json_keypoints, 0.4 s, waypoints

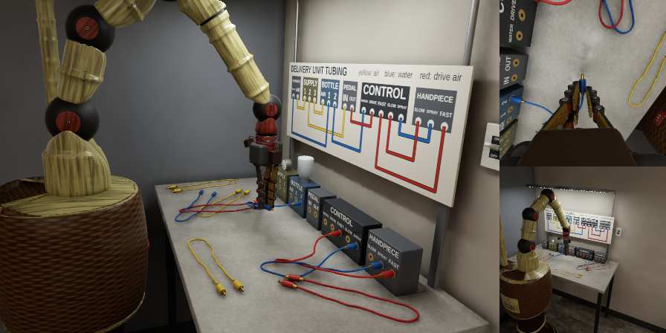R 543 -48 113, 0 0 -100, -93 -38 0, 13. Base. Camera 128 -1084 516, 32 91 -26, 94 -33 2
{"arm": {"points": [542.8, -48.7, 232.6, 558.1, -42.2, 112.6, 527.5, -54.7, 112.5]}, "base": [0.0, 0.0, 0.000]}

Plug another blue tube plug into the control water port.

{"arm": {"points": [591.8, -82.6, 236.0, 597.2, -73.9, 116.0, 586.4, -90.7, 116.0]}, "base": [0.2, -0.1, 0.001]}
